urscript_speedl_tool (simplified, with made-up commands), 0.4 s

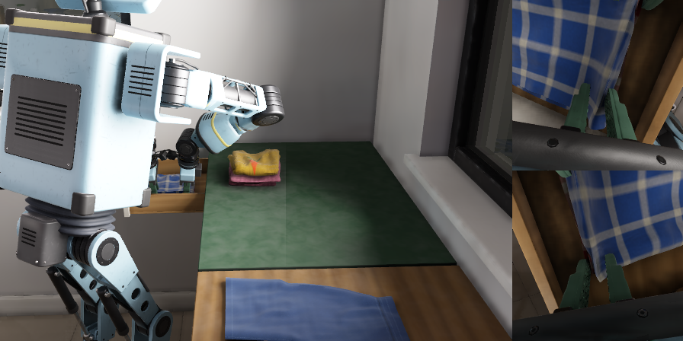R -235 777 1720, -12 94 33, -5 -33 94, 20. L -342 777 1722, 7 93 35, 6 35 -94, 20. Base. Camera 1533, 0 38 93, 100 0 0

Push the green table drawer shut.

right: speedl(in_tool([0.007, -0.001, -0.066, 0.00, 0.00, 0.00]), a=5)
right: rq_move(208)
left: speedl(in_tool([0.006, 0.003, -0.068, 0.00, 0.00, 0.00]), a=5)
left: rq_move(209)
set_base([0.000, 0.000, 0.000])
